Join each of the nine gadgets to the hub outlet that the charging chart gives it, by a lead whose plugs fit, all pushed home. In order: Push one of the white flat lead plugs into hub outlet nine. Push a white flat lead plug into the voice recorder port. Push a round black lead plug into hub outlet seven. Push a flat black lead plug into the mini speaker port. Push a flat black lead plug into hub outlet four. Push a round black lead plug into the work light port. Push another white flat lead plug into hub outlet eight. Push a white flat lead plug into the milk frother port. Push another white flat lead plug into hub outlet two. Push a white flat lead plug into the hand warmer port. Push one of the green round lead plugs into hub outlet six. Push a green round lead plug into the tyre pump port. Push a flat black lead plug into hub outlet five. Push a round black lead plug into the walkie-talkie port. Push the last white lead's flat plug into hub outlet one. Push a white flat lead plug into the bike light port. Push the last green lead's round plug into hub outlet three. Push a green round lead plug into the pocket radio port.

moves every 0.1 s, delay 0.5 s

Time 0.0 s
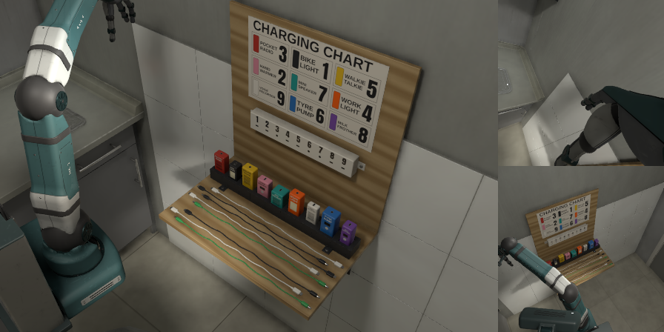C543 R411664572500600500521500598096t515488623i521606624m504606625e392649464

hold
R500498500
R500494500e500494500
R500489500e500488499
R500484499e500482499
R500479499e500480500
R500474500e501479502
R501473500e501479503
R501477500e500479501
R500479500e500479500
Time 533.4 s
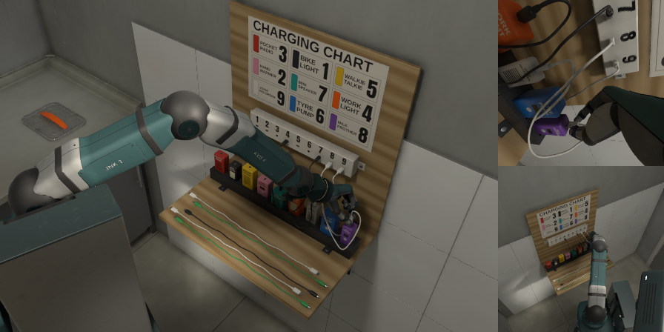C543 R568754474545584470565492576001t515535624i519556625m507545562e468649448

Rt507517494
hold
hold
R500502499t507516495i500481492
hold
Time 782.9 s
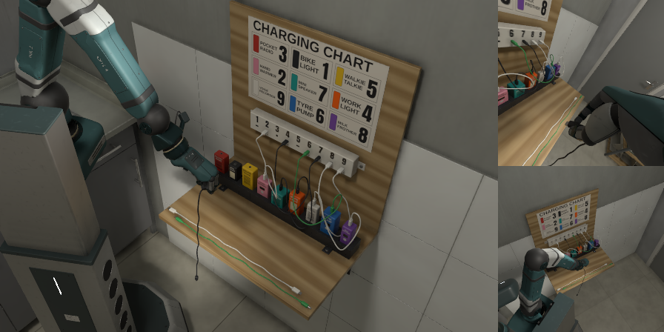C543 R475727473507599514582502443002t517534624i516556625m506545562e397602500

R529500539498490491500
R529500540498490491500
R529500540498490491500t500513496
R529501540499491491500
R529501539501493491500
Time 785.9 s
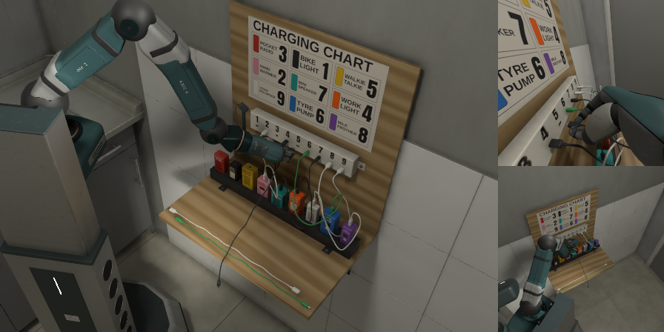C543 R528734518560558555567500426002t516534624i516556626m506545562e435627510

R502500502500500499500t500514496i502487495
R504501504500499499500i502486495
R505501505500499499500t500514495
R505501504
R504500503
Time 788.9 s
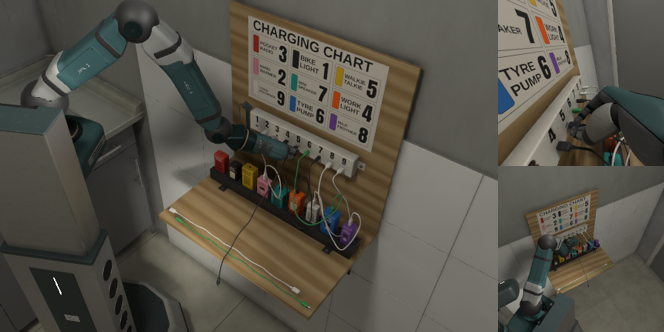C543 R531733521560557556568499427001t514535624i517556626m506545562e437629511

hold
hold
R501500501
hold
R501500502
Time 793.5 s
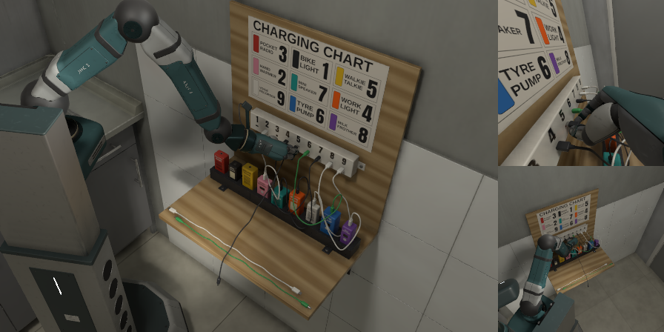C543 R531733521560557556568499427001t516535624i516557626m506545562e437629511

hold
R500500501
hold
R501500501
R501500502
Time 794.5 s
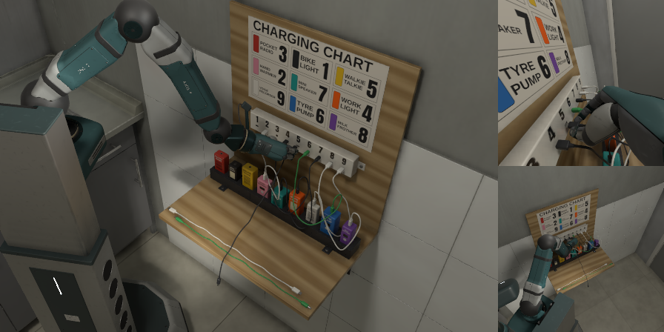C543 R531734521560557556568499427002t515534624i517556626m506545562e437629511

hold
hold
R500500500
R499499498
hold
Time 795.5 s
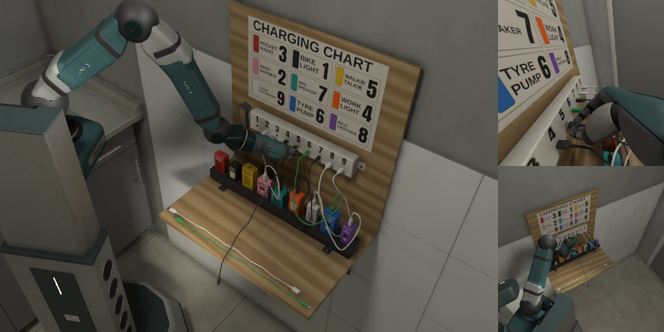C543 R531734520560557556568499427002t515534624i517556625m506545562e437629511

hold
hold
hold
R501500501
hold
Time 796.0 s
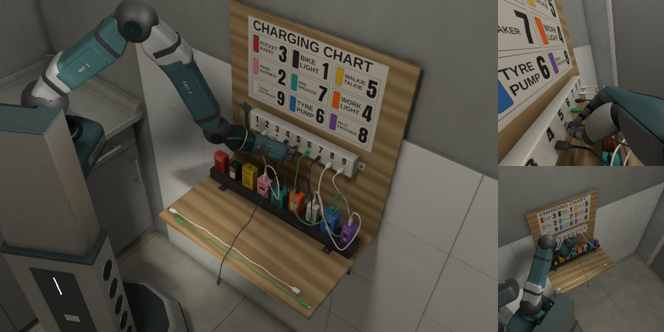C543 R531734520560557556568499427002t516534624i516556625m506545562e437629511

R501500501
R501500501
R501500502
R502500502
hold
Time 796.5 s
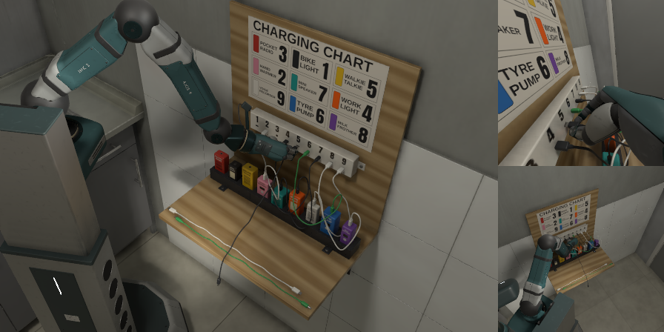C543 R531734520560557556568499427002t516534624i516556625m506545562e437629511

hold
hold
hold
hold
Rt503520493i503481492
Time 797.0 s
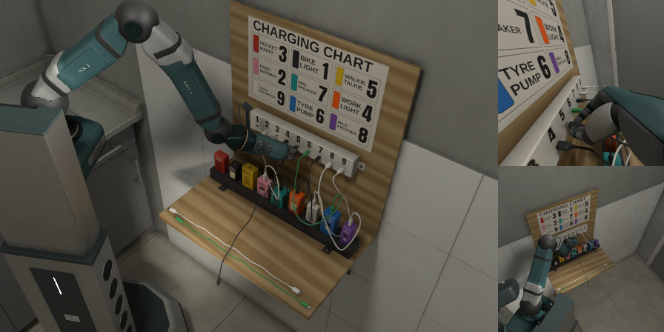C543 R531734521560557556568499427002t515534624i516556625m506545562e437629511

R501500502t503521492i504480491
R501500503t503522492i504479491
hold
hold
hold
hold
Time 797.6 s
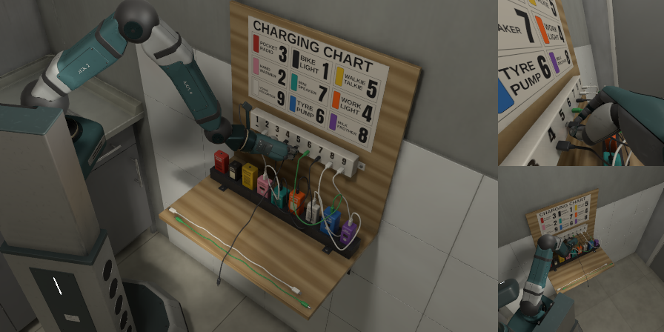C543 R531734521560557556568499427002t515534624i516556625m506545562e437629511

hold
hold
R502499503t504527488i505472486
R503499503t505528487i506471485
R503499503500500500500
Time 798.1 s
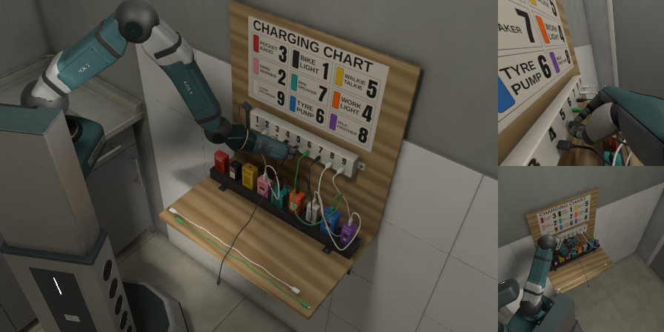C543 R531734521560557556568500427001t515535624i516557626m506545562e437629511

R503500503t505528487
hold
hold
hold
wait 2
Rt507533483i508466480
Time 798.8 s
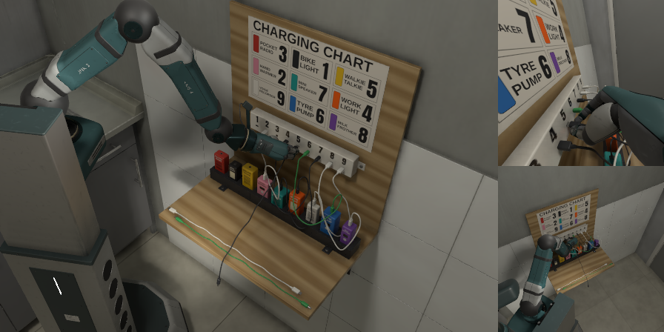C543 R531734521560557556569500427000t514536624i516557626m506545562e437629511

R503499503t507534483i508465479
R503499504
R503499504t507534482
Ri508465479
hold
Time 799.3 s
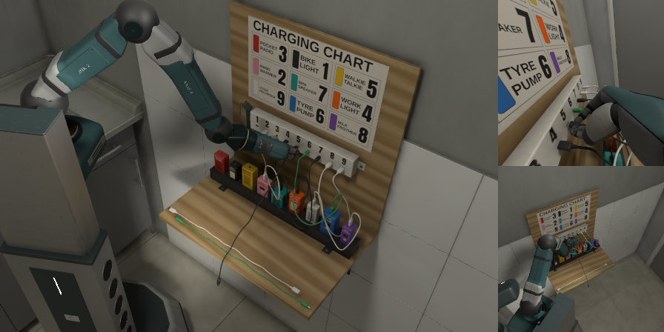C543 R531734521560557556569500427000t514536623i516557626m506545562e437629511

hold
hold
hold
hold
hold
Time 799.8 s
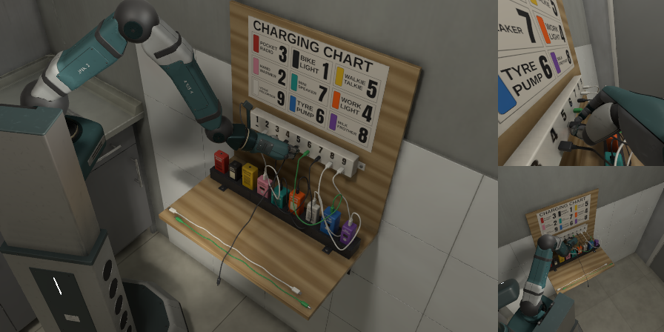C543 R532733521560557556569500427000t514536623i516557626m506545562e437629511

R504499504
R504499505500499499500
hold
hold
Rt509533483
hold
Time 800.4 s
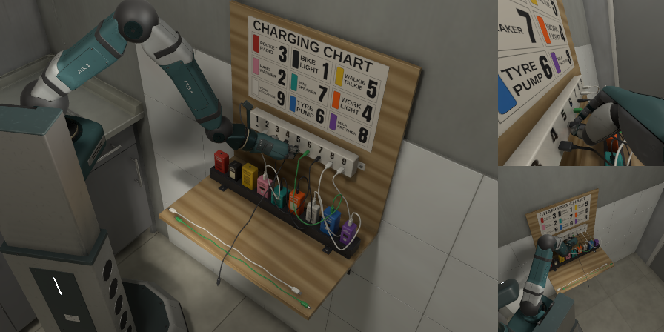C543 R532733521560557556569500427000t514537623i516557626m506545562e437629511

hold
hold
R503500505
hold
hold
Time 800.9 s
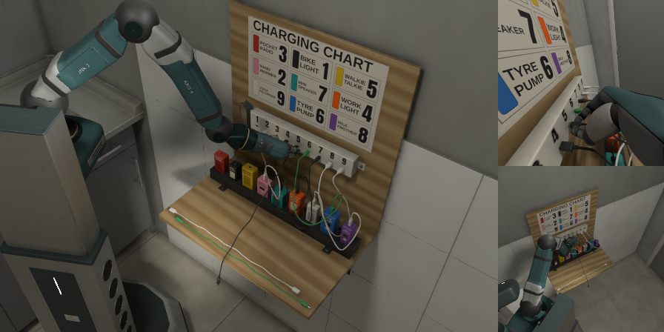C543 R532733522560557556569499427000t513537623i516557626m506545562e437629511

R504500505
hold
hold
R503500505
Rt510532483
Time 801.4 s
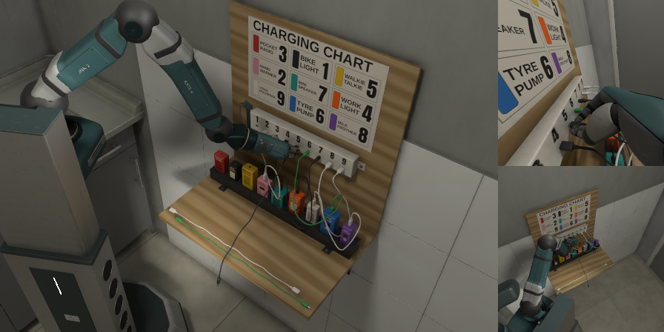C543 R532733522560557556569500428000t513537623i516557626m506545562e437629511

hold
hold
hold
R504500506
hold
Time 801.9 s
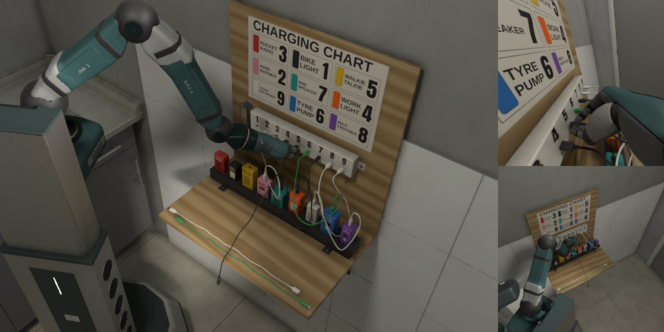C543 R532733522560557557569500428000t513537623i516557626m506545562e437629511

R504500506
hold
R505500506
hold
R504500506
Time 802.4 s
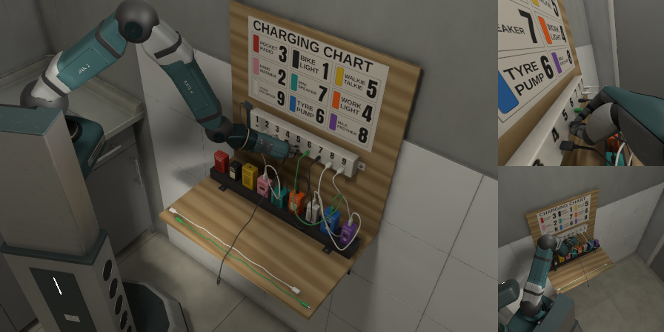C543 R532733522560557557569500428000t514537623i516557626m506545562e437629511

hold
hold
R502499504
R501499503500500500500
R501499501
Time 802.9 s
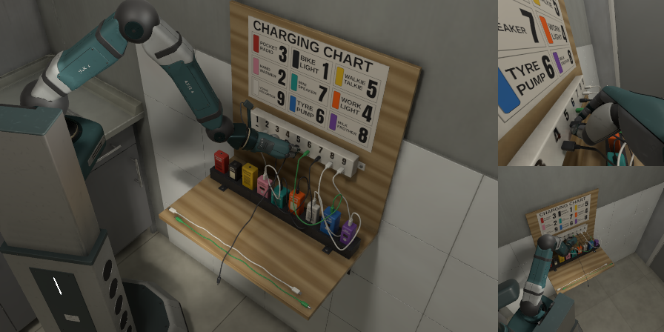C543 R532733523560557557569500428000t515537623i516557626m506545562e437629512

R501499500
hold
hold
Rt504517494i504480492
Rt499500500i500500501
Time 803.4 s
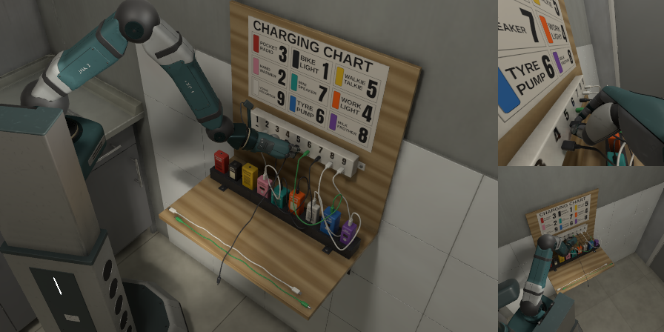C543 R532733522560557557569500428000t515537623i516558626m506545562e437629512

Rt500498500i499502500
Rt500496500i496503499
Rt501495500i499505499m500499503
Rt501495501i498504499m500500504
Rt500498501m500499508
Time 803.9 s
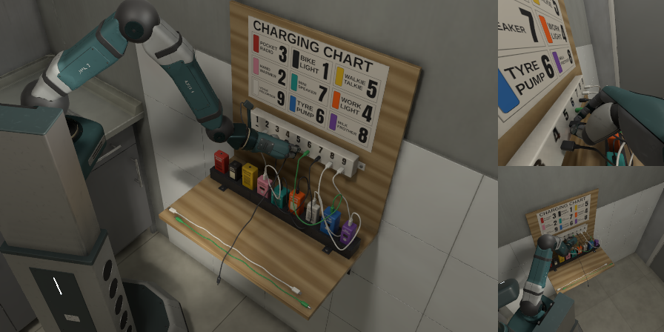C543 R532734522560557557569500428000t516537623i520558626m506545562e437629511

Ri499500500m500500505
Rm500501504
Ri500499500m500500502
R499500498500500500500m500500502
R497500496m500500502
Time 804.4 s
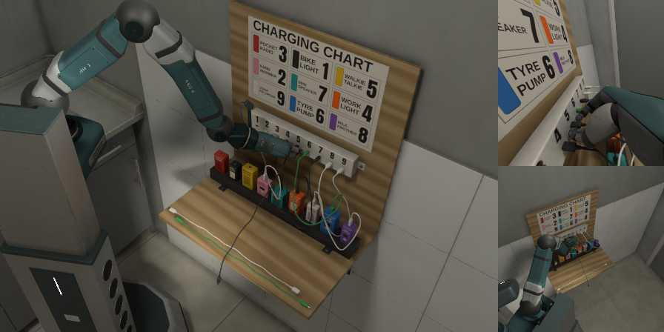C543 R532733523560557557569500428009t515530624i516564626m507545566e437629512

R495500495500501500500m500500502
R494500494
R494500494499501500500
R494500494m500499501
R496500495
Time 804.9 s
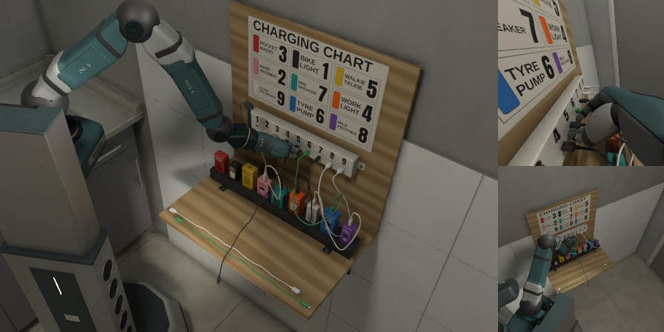C543 R532733522560557556569499427008t515531624i515563626m507544572e437629511

hold
hold
hold
hold
R499500500
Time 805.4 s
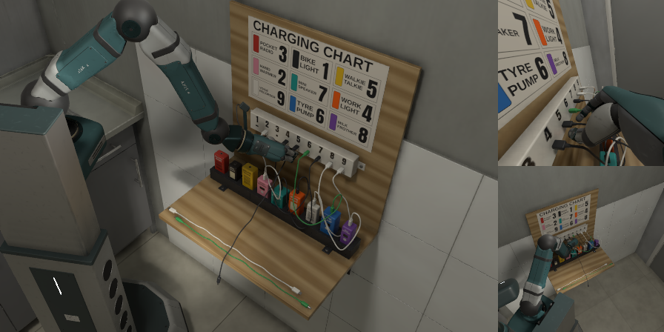C543 R529733519561557555568499426008t515531624i515563626m507544574e436628510

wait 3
R501500500t500505500i501495500
hold
R501501500t500505500i501494500
Rt500501500i500498500
Rt501509497i501490497m500500499
Rt500502500i500498500m499500500
R500499500t500507498i501493498m500500499
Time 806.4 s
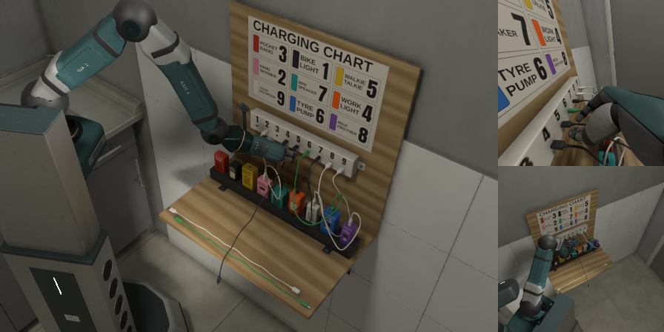C543 R529733519561557555568499426005t515533624i516561626m507543574e436628510

R501499501t501514495i502486494m500500497
Rt501516494i503484493
R501500502t500512496i502488495m500500497
R501500502t500509497i502490496m500500497
Rt499507497i501491497m500500497
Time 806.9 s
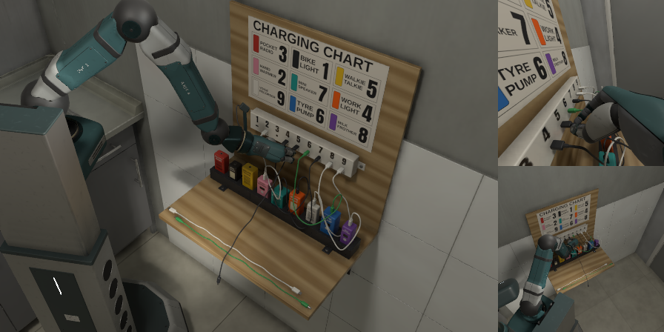C543 R529734519561557555568499426000t516538624i516555625m506543573e436628510

Rt499506498i501493498m500500497
Rt499505498i501494498m500500497
Rt500504499i501495499m500500497
Rt500506498i501494498
R502500502t500511496i502488495m500501498
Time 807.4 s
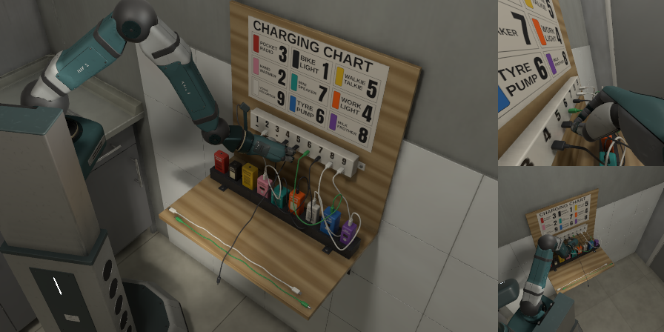C543 R530733519561557555568499426000t517541623i517552624m506543569e436628510

R502500503t501514495i503485494
R502499504500499500500t501514495
R503499504i502486494m500501499
Rt499514495
R503500504i500486493
